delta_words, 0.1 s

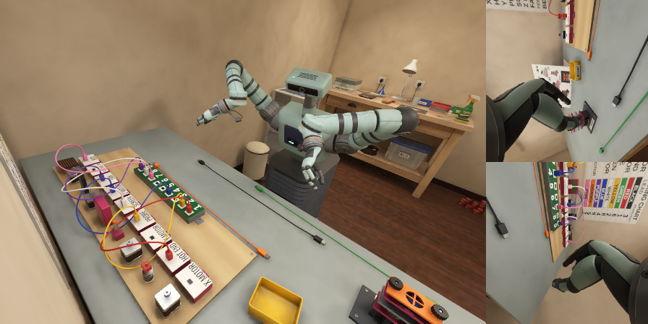R -143 384 945, -52 71 48, -68 0 -74, 17, tips 13 18 105, 13 60 106, 6 36 63. L 284 387 555, 52 71 -48, 68 0 73, 18, tips 13 -18 104, 13 -60 105, 6 -37 62. Base. Camera 565, 6 51 86, 99 -12 0

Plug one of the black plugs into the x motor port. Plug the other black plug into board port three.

R right 1 down 5 near 2 tipaway 0t500500500i500501500m500500500 L right 1 down 5 near 2 tipaway 0 open 1t500501500i500498500m500500500 B500500500
